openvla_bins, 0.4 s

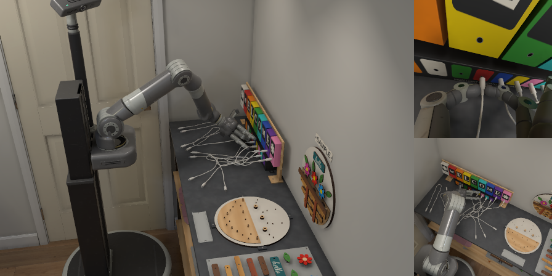R 223 4 2481, 82 53 24, 12 25 -96, 5, tips 0 -16 157, 30 126 155, 0 12 159, -30 126 156. Base. Camera 2144, -1 -86 -50

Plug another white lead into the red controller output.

133 130 129 128 128 128 0 128 128 128 128 128 128 128 128 128 128 128 128 128 128 128
